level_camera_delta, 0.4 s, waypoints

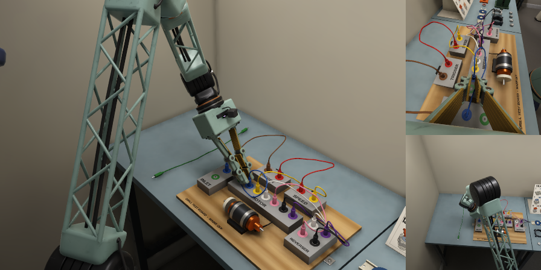R 100 821 1017, 41 82 -39, -72 3 -69, 11. Camera 897, -2 55 84, 100 4 0

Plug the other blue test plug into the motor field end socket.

R499498501500500500512
